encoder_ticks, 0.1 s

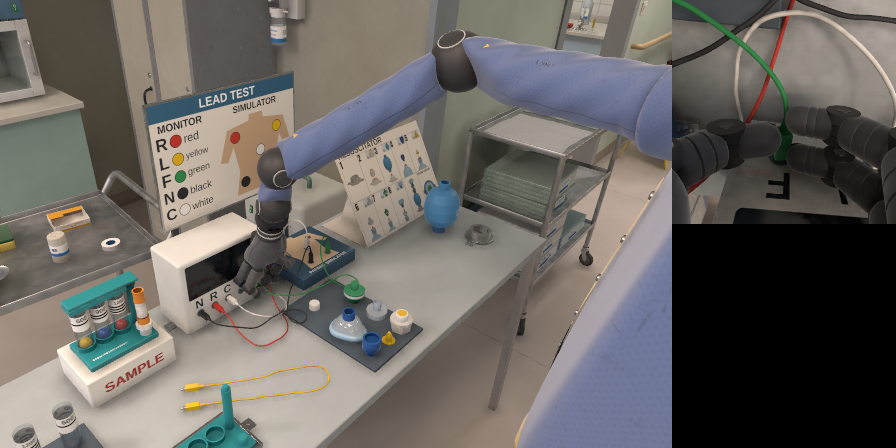R joints 91 14 -123 77 -52 -5 59, 917 -32 54, 24 1 -97, -10 99 -1, 3, tips 0 -14 159, 15 10 161, -15 13 162. Torso joints 810. Base. Camera 31 584 862, 61 -61 -50, -69 -72 2
3080,2207,654,2928,1457,1989,2723,3,0,-14,159,15,10,161,-15,13,162,810,0,0,2048

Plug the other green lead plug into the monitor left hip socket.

3078,2203,654,2914,1458,1995,2717,0,0,3,147,15,-4,152,-15,-4,152,810,0,0,2048
